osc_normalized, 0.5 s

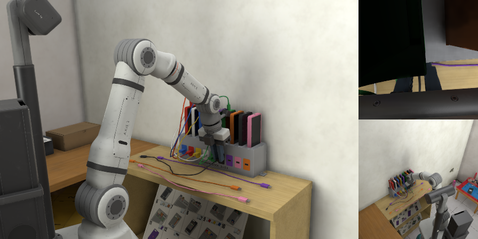R 560 183 56, 24 9 -97, 36 -93 0, 15. Camera -184 -921 532, 45 86 -24, 88 -47 -4

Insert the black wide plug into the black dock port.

[-0.003, 0.000, 0.000, -0.005, 0.007, 0.000, 0.46]
